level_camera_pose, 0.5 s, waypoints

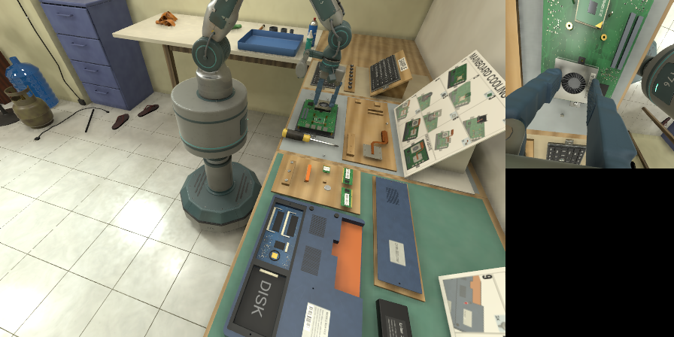R 277 494 872, -7 100 2, -94 -8 34, 46. Base. Camera 1360, 1 72 70, 100 -2 0
R569624468493600502406492534046 B500500500

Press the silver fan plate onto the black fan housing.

R569624468492600503406492534046
